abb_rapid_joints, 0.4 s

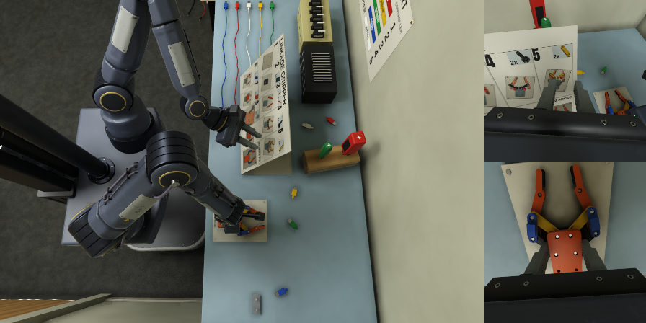R joints -37 60 -41 117 44 22 152, 395 -153 836, 0 0 -100, -4 -100 0, 51. L joints 9 31 36 133 43 -40 118, 473 62 1036, 76 -25 -60, -31 -95 0, 28. Torso joints 577. Base. Camera 431 -277 1917, 0 30 -96, 100 -3 -1
T_ROB_R: MoveAbsJ [-37.3,59.6,-41.2,116.5,43.8,21.6,151.9], vmax, fine, tool0;
T_ROB_R: g_MoveTo 51.4;
T_ROB_L: MoveAbsJ [9.5,31.1,35.7,133.1,43.3,-40.5,118.1], vmax, fine, tool0;
T_ROB_L: g_MoveTo 28.5;
Set_torso [577.2];
Set_base [0.0,0.0,0.0];

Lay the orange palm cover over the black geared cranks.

T_ROB_R: MoveAbsJ [-37.3,59.7,-41.1,116.5,43.7,21.6,151.6], vmax, fine, tool0;
T_ROB_R: g_MoveTo 66.4;
